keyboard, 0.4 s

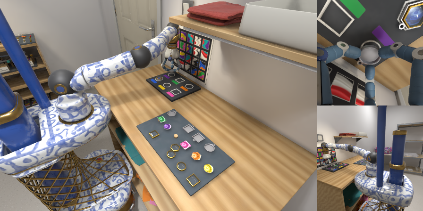R 74 502 988, 0 100 0, -76 0 66, 32, tips 0 -25 132, 21 11 133, -20 11 133. Base. Camera 556, -1 63 78, 100 2 0

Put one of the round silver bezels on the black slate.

> d2 f5 w12 q4 x15
